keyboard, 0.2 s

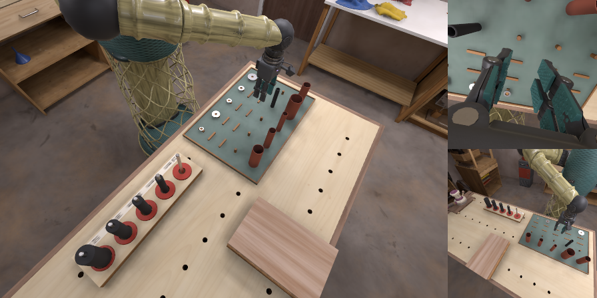R 179 612 628, -1 100 0, -63 0 -77, 38. Base. Camera 1697, 3 86 51, 100 -4 0

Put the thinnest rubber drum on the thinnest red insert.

> d34 f1 w32 q1
